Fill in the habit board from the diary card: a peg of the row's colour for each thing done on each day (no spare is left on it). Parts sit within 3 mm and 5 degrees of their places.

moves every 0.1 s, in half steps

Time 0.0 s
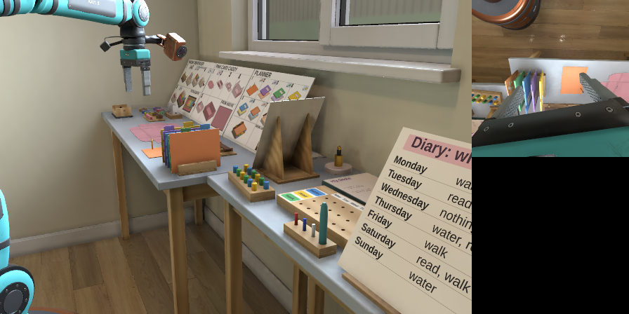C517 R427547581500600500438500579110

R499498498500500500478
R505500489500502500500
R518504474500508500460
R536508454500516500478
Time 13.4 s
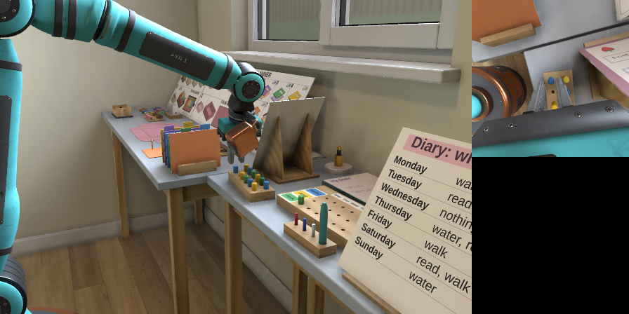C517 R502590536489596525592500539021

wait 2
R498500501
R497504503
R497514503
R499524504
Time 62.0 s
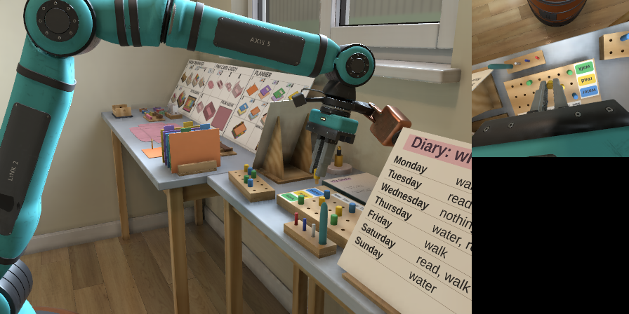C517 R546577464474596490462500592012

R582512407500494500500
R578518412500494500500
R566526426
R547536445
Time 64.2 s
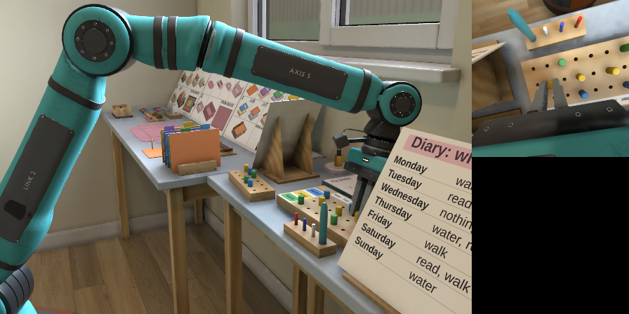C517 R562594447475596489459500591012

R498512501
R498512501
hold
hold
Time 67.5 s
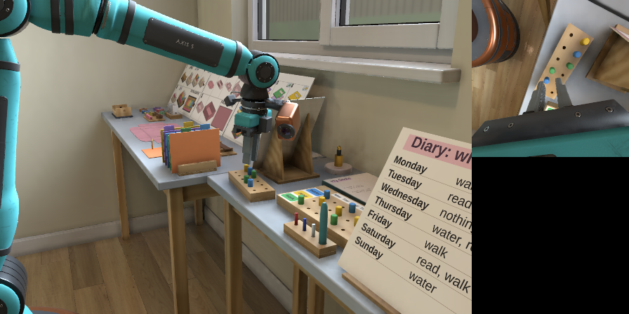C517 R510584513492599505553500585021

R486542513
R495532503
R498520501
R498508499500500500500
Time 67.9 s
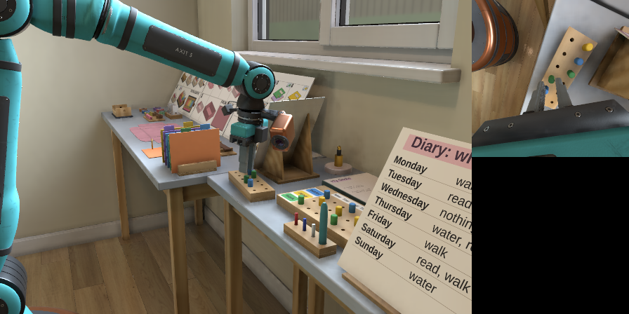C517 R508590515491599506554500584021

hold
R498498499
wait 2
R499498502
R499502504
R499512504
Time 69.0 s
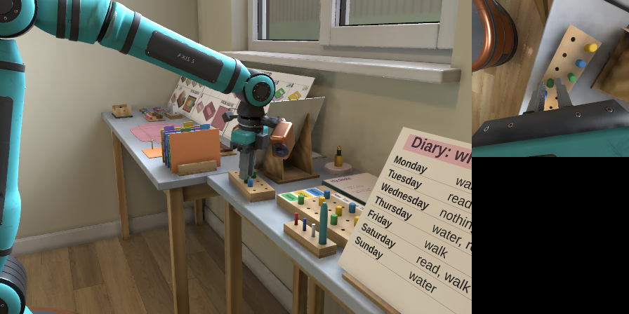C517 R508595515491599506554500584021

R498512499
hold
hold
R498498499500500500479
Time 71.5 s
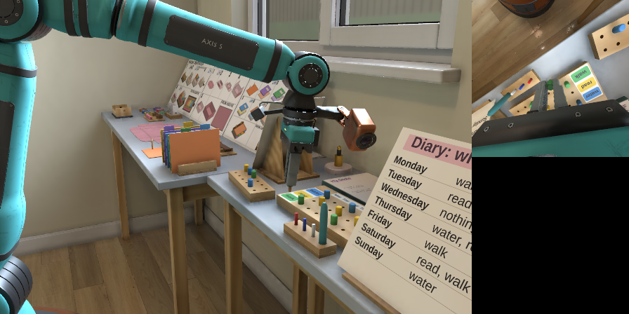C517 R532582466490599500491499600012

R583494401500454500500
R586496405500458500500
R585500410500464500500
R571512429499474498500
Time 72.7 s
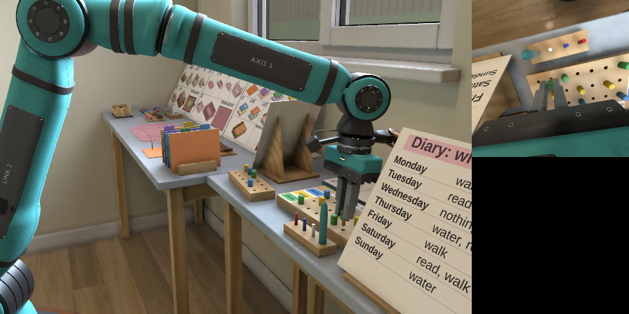C517 R554591443491599496459500591012

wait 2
R498498501
R497502503
R497508503
R498510501
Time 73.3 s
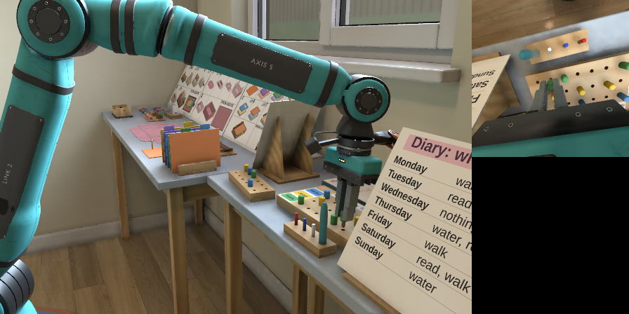C517 R554592444491599496459500591012

R498512501
R498510501
R496510501
R498510499
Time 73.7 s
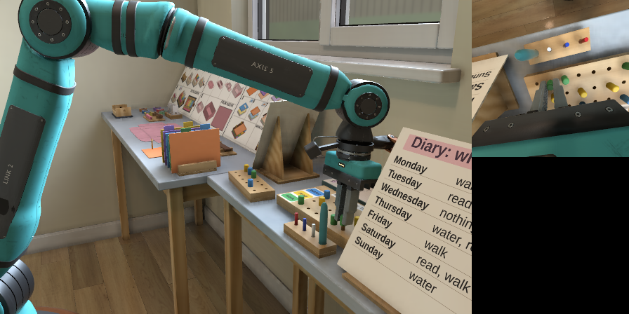C517 R554594444491599496459500591012

R498512499
R498512499
R498510501
hold
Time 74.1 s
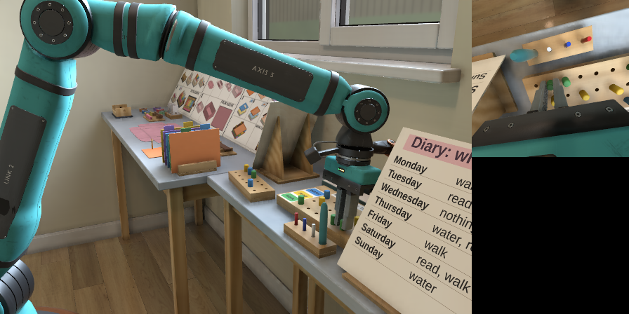C517 R554596444491599496459500591012

hold
hold
R498498499500500500514
R498498499500500500509
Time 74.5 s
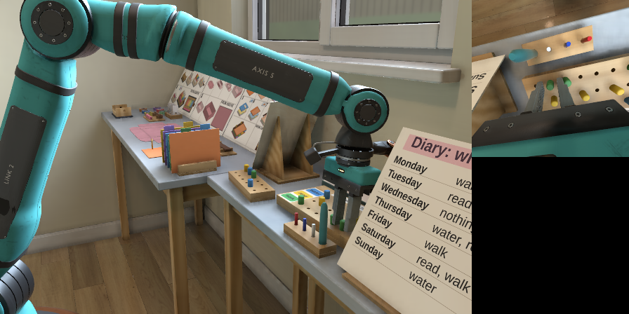C517 R554597444491599496459500591026

hold
hold
R498490501
R498474501
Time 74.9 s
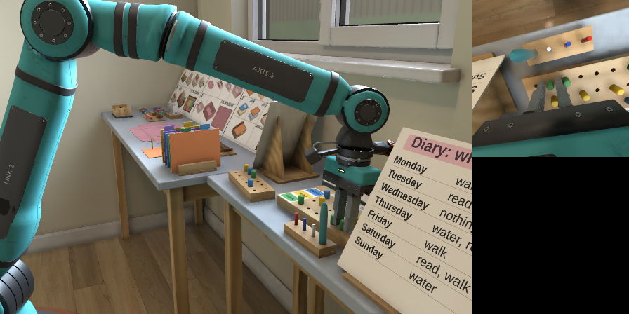C517 R554596444491599496459500591021

R498456501
R498438499
R491432510
R474436532499504502500
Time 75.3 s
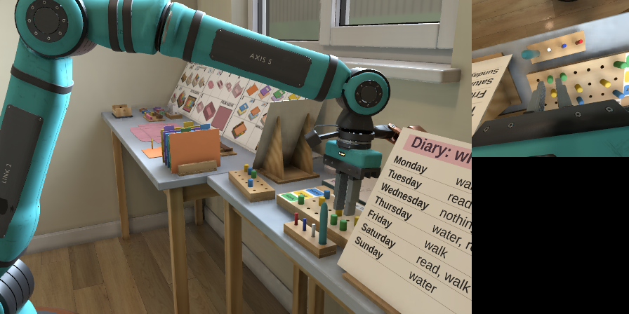C517 R553587445491599496459500591021

R455450562499508502500
R439470586499514504500
R430484602498518506500
R425492607498524508500
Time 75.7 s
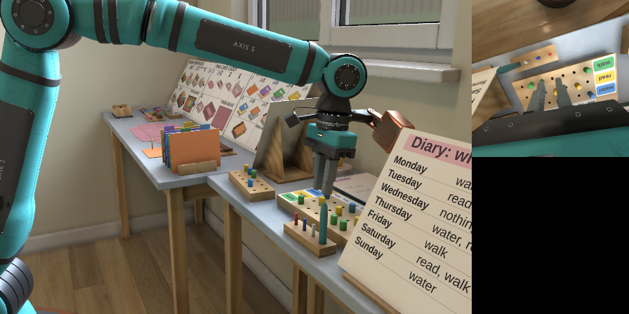C517 R544582459488599496466500594021

R424496609498526508500
R424494611498528508500
R422494610500528508500
R422494610500530508500
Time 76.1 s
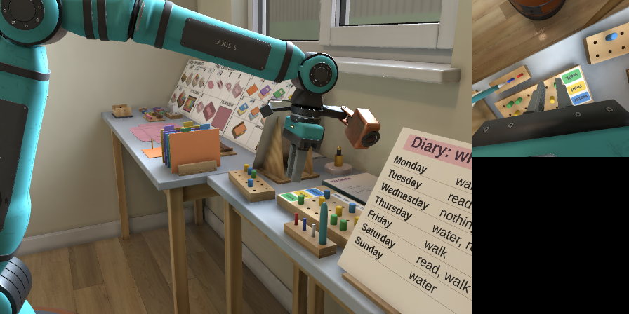C517 R531582477483598496482500598021

R422492610500528508500
R424492611500528508500
R424492609500524508500
R427494606502522507500
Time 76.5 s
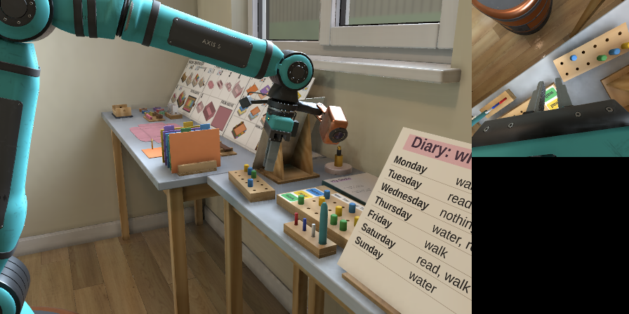C517 R519581495478598499497501600021

R434502595502518507500
R447514574501512504500
R464528552501508502500
R479540527
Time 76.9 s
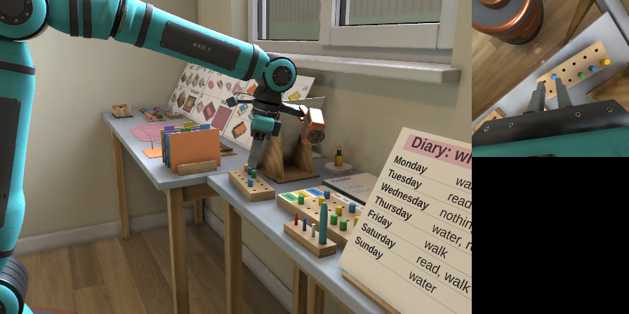C517 R511584507476597501504500600021

R490540512
R495530503
R498518501
R498508499
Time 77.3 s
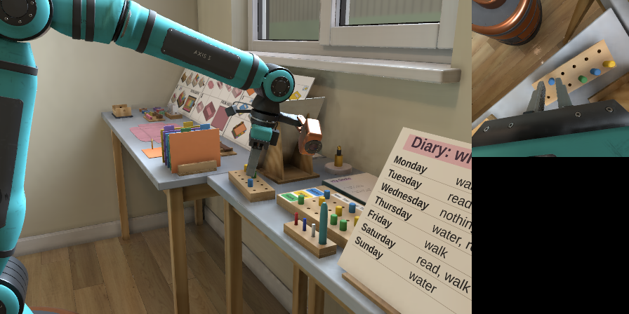C517 R510590508476597501505500600021

hold
hold
hold
R498510501
R499524504
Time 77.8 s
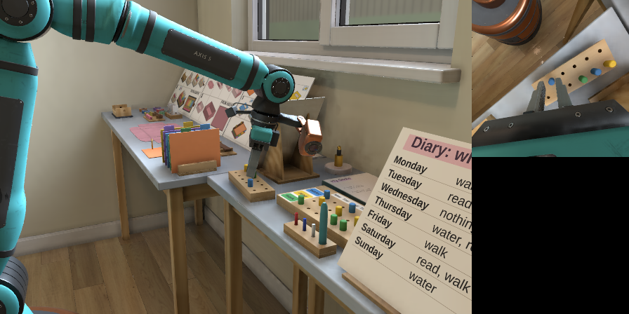C517 R510590508476597501505500600021

R499532504
R498530501
R496520499
R498510499
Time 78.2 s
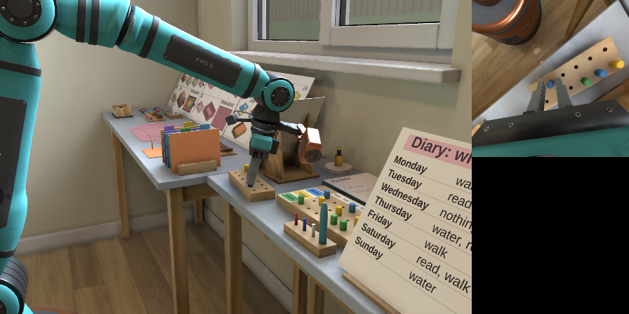C517 R510595508476597501505500600021

R498504499
hold
R498498499500500500479
hold
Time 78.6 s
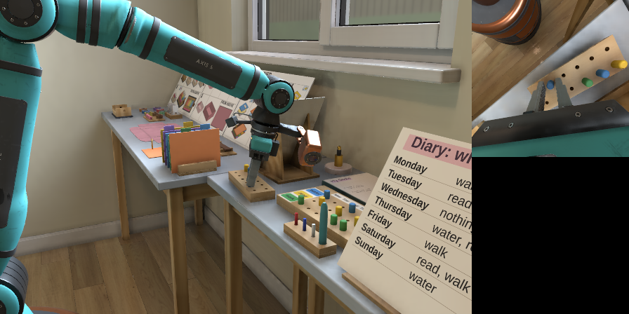C517 R510596508476597501505500600020

hold
hold
R498494501
R498480501
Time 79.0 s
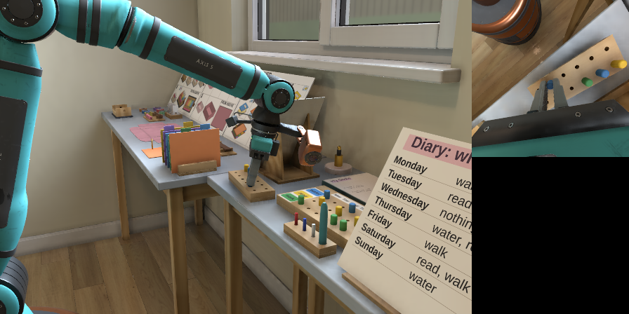C517 R511596508476597501505500600012

R498462501
R498442499
R501432496
R519436477500496500500
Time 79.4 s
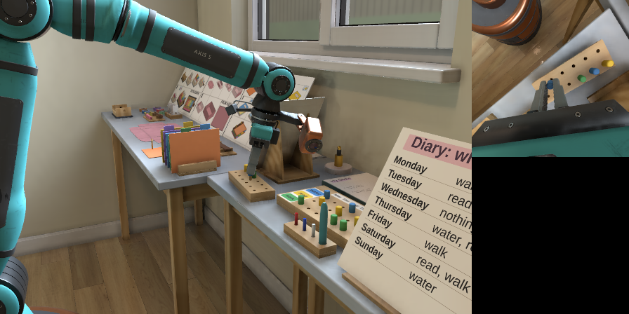C517 R511589508476597501505500600012

R543448454500492500500
R566466430500486500500
R582482414500480500500
R590492406498476499500
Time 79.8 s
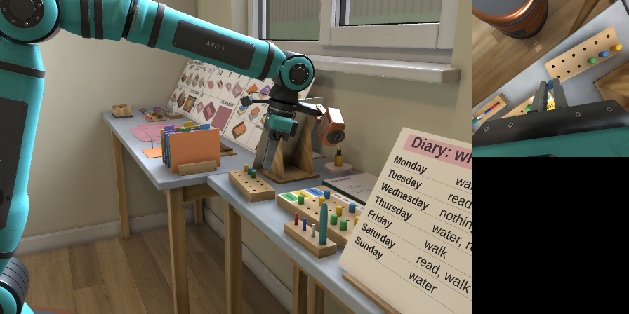C517 R522582496476597500496499600012

R593498402498472499500
R593498402498470499500
R591498402500468500500
R591498404500468500500
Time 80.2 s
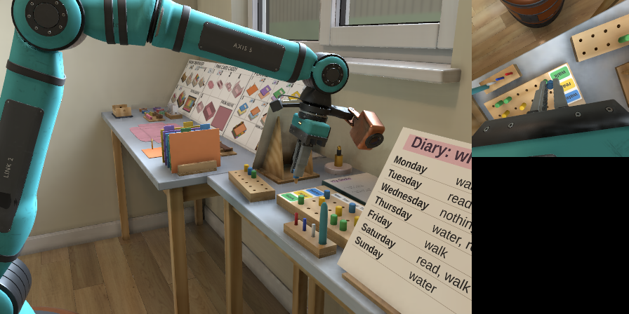C517 R538582480476597496479499598012

R591496404499468498500
R593496404499472498500
R593494402498474499500
R593492402500480500500
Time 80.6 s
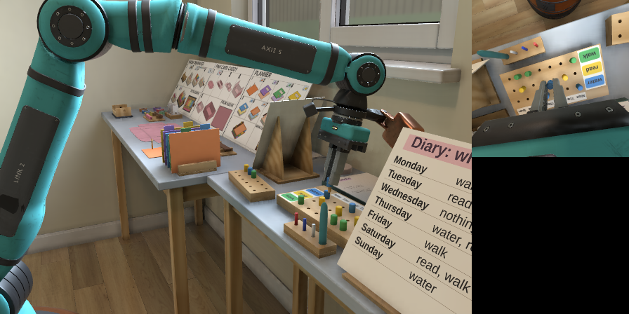C517 R554581464477597492463499593012

R591492404498486499500
R587496409
R579500415498496499500
R565514429
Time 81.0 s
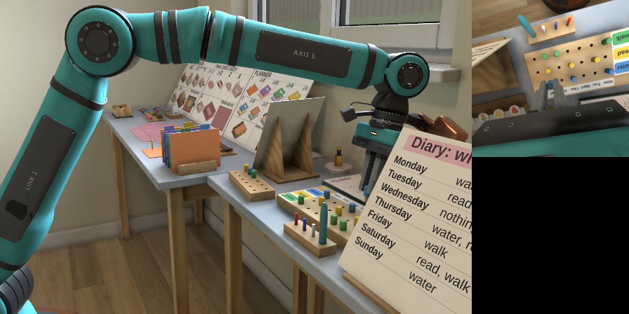C517 R567581451478597490459500591012

R546526449
R526538470
R510542486
R501536496
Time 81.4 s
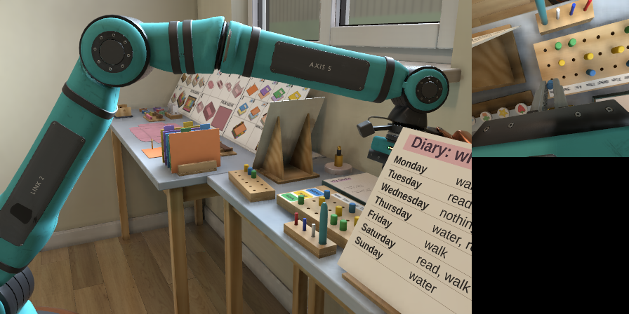C517 R573588444477597490459500591012

R498524499
R498510501
hold
hold
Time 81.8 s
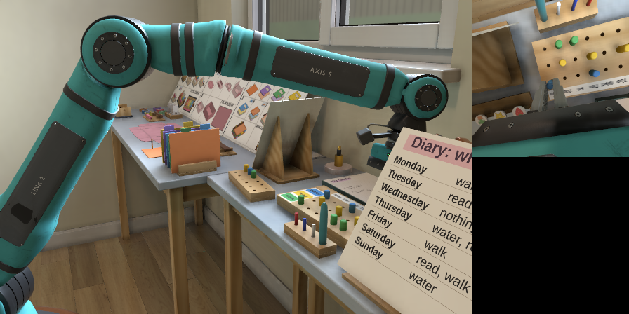C517 R573591444478597490459500591012

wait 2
R498500501
R499502504
R499506504
R499506504
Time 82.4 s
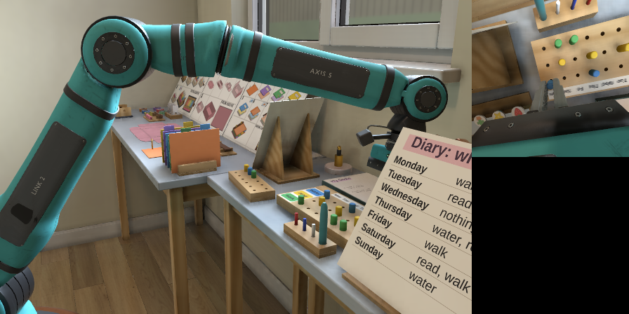C517 R573591444478597490459500591012

R498506501
R498508501
R498510501
R498510501
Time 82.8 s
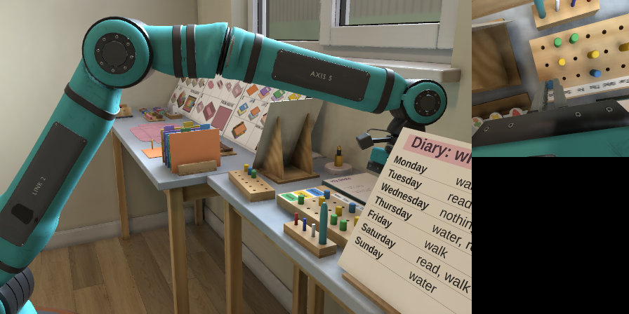C517 R573593445478597490459500591012

R498510499
R498514501
R498512501
R498510501
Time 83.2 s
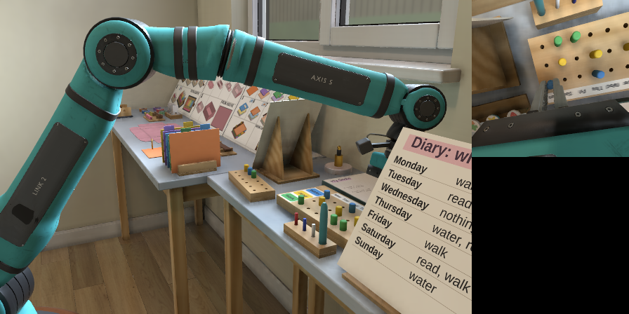C517 R573595444477597490459500591012

hold
hold
hold
R498500499501500498514
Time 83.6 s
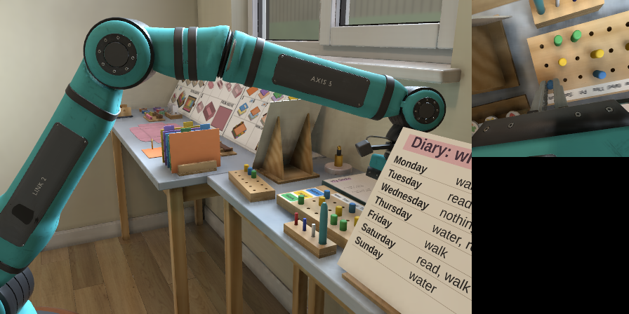C517 R573596444478597490459500591012

R498500499501500498508
hold
hold
R498492501
R498478501
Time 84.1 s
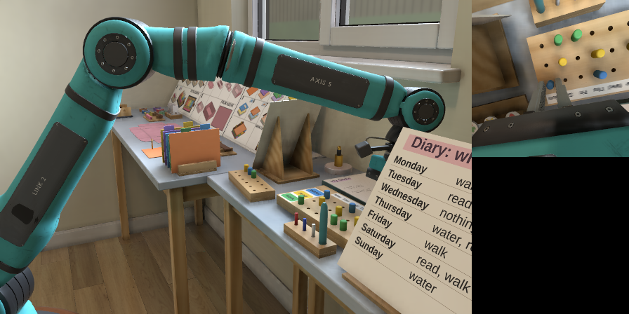C517 R573597444478597490459500591020

R498460501
R496440501
R498426499
R498412499
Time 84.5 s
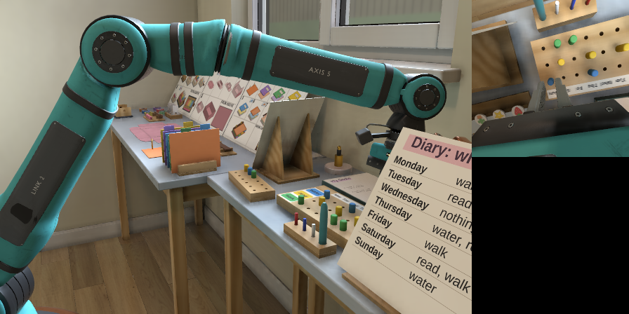C517 R573589445478597490459500591020

R498402499500500500525
R498398501
R498400501500500500537
R498416501
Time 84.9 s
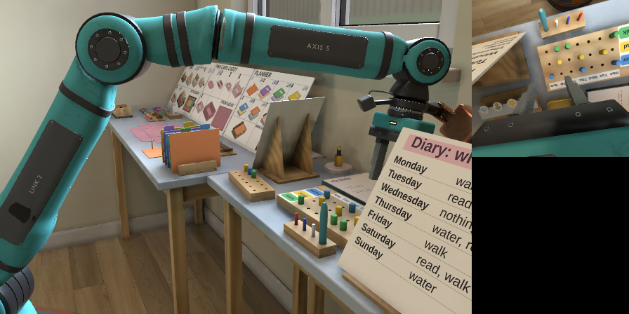C517 R573573445479597490459500591066

R498434499
R498456499
R498474499
hold
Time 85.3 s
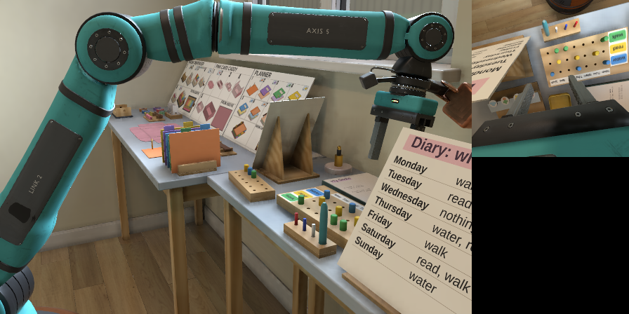C517 R573564444479597490459500591070

R496492501
hold
hold
hold
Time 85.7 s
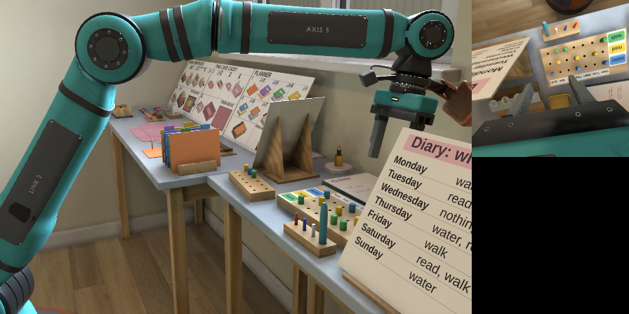C517 R573564445478597490459500591070

R498498499
hold
hold
R498498499
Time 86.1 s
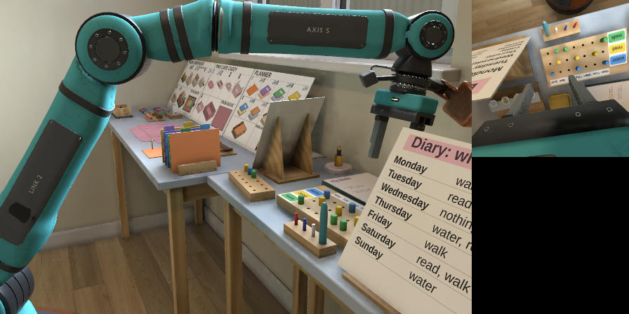C517 R573564444478597490459500591070

hold
hold
hold
hold
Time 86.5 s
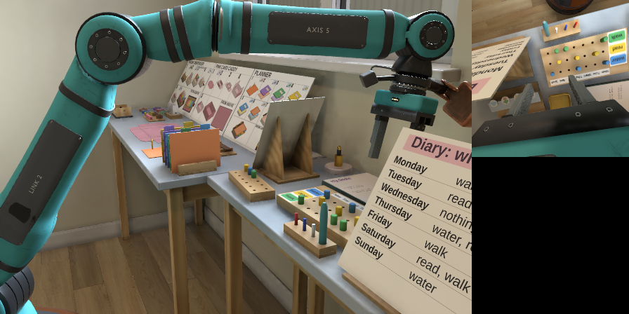C517 R573564444478597490459500591070

done
